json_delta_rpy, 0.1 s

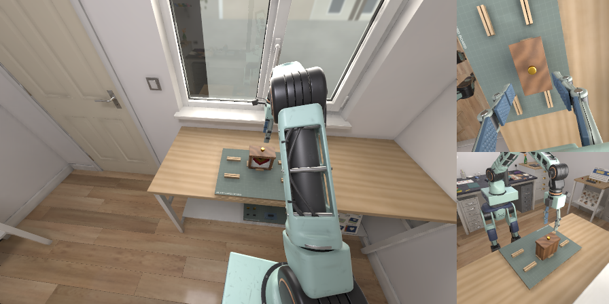R 645 77 266, 1 0 -100, 100 9 1, 70. Base. Camera -1 151 767, 69 14 -71, 19 -98 0

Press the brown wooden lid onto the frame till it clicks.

{"done": true}
